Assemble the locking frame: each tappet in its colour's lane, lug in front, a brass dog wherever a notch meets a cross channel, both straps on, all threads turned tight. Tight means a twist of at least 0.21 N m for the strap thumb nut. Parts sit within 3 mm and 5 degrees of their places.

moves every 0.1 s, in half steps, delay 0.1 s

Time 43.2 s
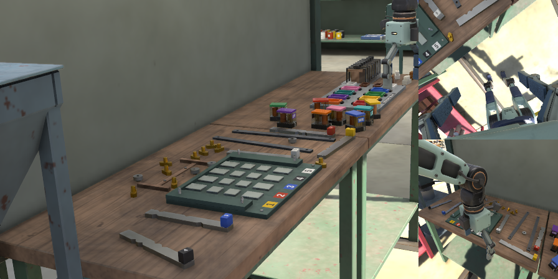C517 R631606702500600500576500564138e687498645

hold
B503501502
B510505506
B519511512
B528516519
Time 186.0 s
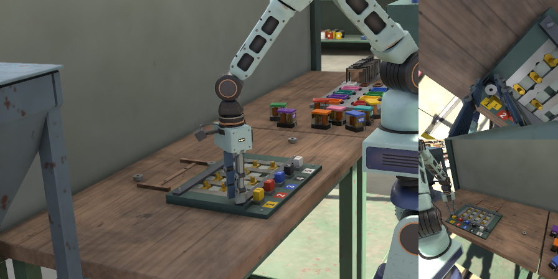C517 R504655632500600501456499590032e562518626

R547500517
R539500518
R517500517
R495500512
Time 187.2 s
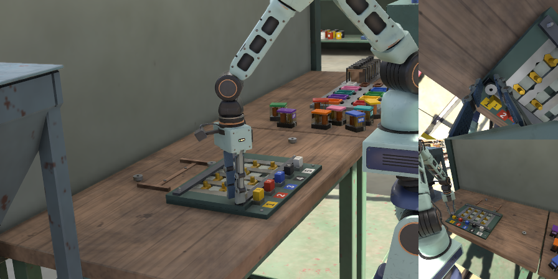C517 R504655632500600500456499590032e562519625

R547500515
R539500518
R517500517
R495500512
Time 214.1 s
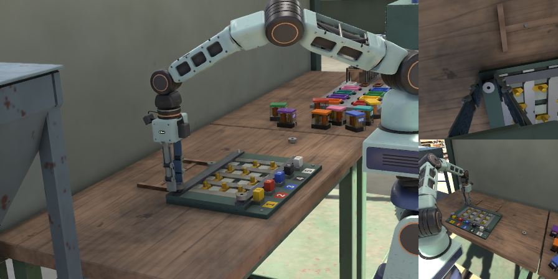C517 R462654660500600500543500590032e537549631

R519500475e512488473
R535500476
R541500476
R535500484
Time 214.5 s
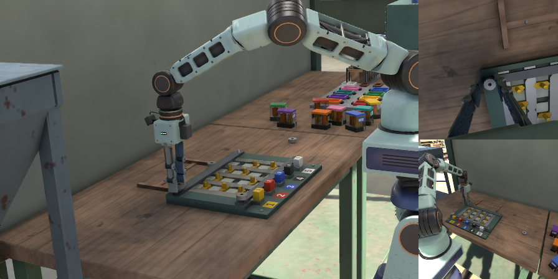C517 R466654658500600501543499590033e540546627

R522500501
R501500516
R481500525
R467502524
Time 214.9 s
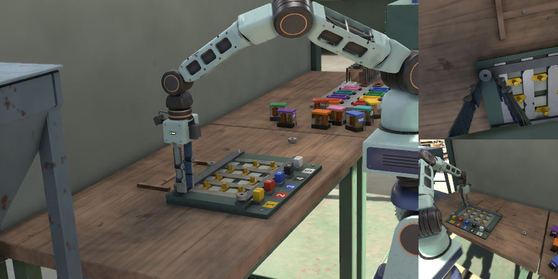C517 R470654657499600501543500590032e542543626

R457500527
R465500516
R478500501
R499500484
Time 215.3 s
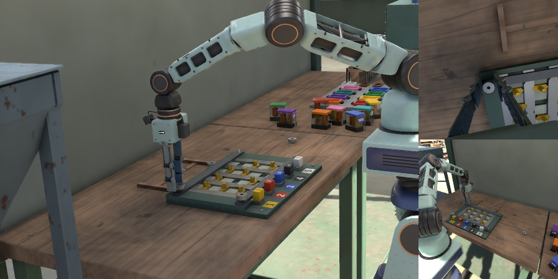C517 R463654660500600501542499591032e537549631

R519500475
R533500476
R541500476e522470473
R535500484e519476479
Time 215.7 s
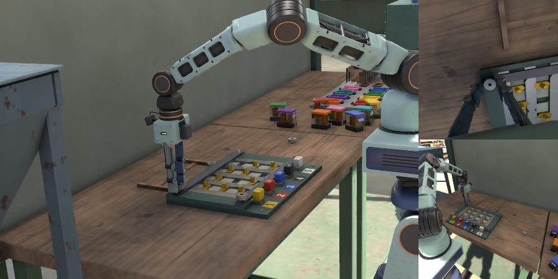C517 R467654657500600501543499590033e541544626

R522500501
R503500516
R481500525
R465500524
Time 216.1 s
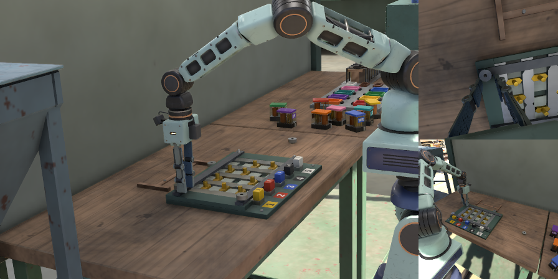C517 R470654657499600501543500590032e542543626

R457500527
R465500516
R478500501
R497500484
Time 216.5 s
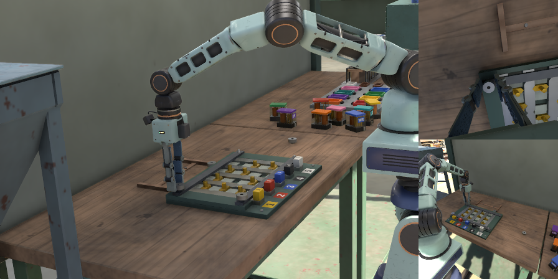C517 R463654660500600500542500591032e537549630

R519500475
R535498476
R543498475
R535498484
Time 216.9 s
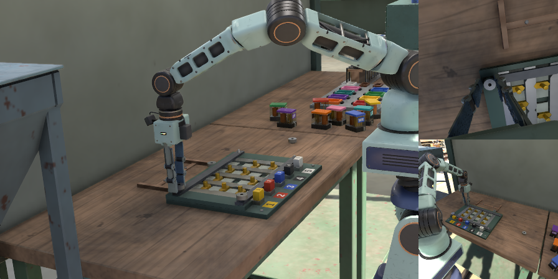C517 R466655658500600501543499590033e539546627

R520500501
R501500516
R481500525
R467500524e479530517
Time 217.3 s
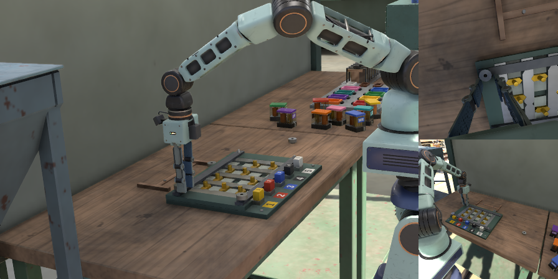C517 R470654657500600500542500591033e541544628

R459500524
R465500516
R478500501
R497500484
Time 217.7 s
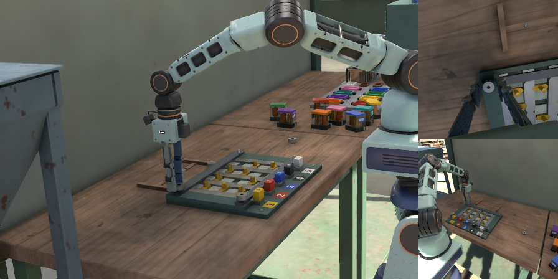C517 R462654660500600500543500590032e537550630

R519500475
R527500482
R520500493
R508500502
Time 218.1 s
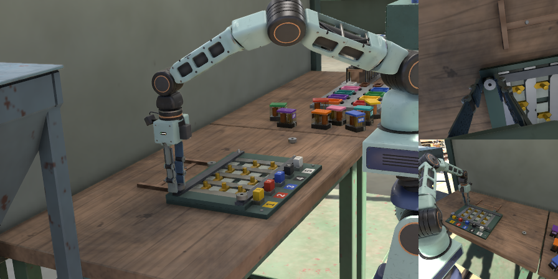C517 R466654658500600501543499590032e540546628

hold
hold
hold
R498500492
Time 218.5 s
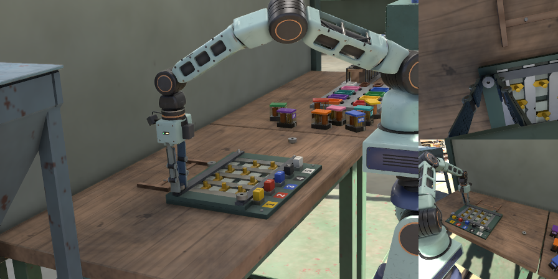C517 R466654658500600501543499591032e540546628

R497500486
R513500483
R529500482
R527500490
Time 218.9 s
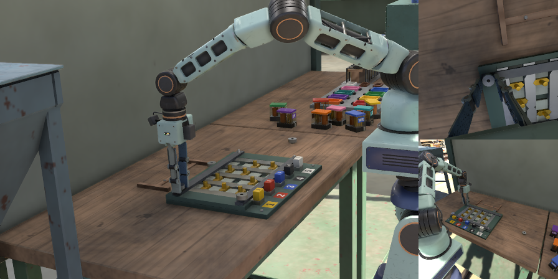C517 R468655657500600501543499590033e540545627

R512500507
R491500523
R473500526
R461500526e477534517
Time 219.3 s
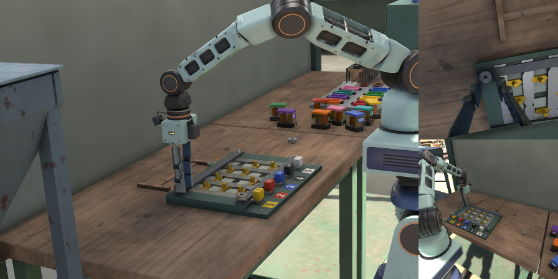C517 R468654658500600500542500591033e540544628

R459500520
R471500510
R488500493
R511500477
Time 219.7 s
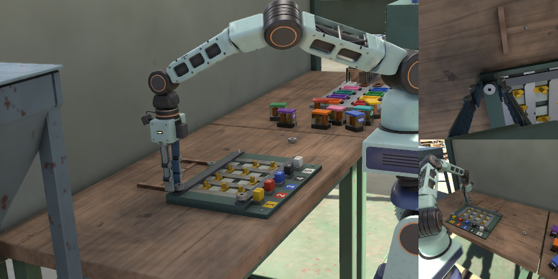C517 R462654660500600500543500590032e537549630

R526500472
R539500474
R539500480
R529500490
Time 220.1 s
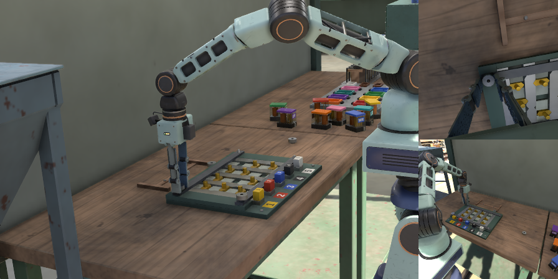C517 R468655657500600501543499590033e540545627

R512500507
R489500523
R473500526
R461500526
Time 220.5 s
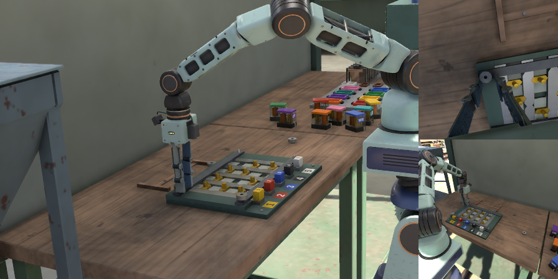C517 R469654657500600500542500591033e541543627

R461500520
R472500508
R488500495
R507500480
